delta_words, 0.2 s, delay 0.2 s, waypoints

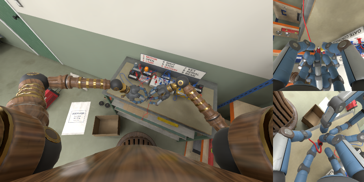R 121 754 361, -66 75 -7, -5 5 100, 59, tips 0 -39 179, 18 -2 181, 1 40 180, -10 2 178. L 62 749 363, 71 71 0, -50 50 70, 36, tips 0 27 179, 26 0 179, -1 -29 180, -30 1 180. Base. Head 0 60. Camera 919, 0 87 50, 100 0 0

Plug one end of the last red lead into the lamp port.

R right 0 tipaway 0 close 1t500501500i485501492m500500500r516499490 L left 10 up 12 near 1 tipnear 1 close 2i500500500m501502500r502500499 B500500500 E501500
